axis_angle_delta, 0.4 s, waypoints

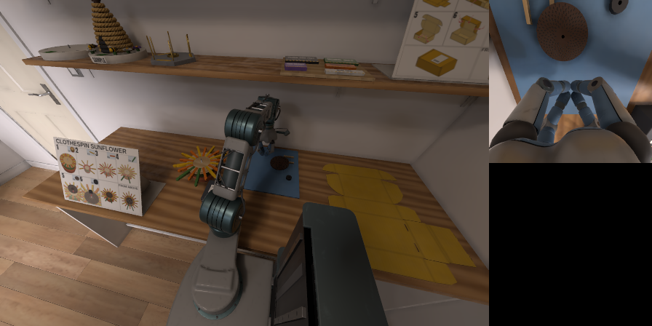R -9 -609 100, 0 0 -100, 70 71 0, 8, tips 0 -13 158, 13 0 158, 0 15 158, -13 0 158. Base. Head -78 44. Camera -43 83 675, 15 -70 -69, -98 -21 0

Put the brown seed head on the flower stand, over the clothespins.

position: -9.2 -1.8 -3.1; rotation: 0.09 0.11 -0.99 3.1; gripper: 2.1; thumb: 0.0 -0.8 -0.1; index: 0.7 0.0 -0.1; middle: 0.0 0.5 0.0; ring: -0.7 0.0 -0.1
base: 0.0 0.0 0.0
head: 0.1 0.0
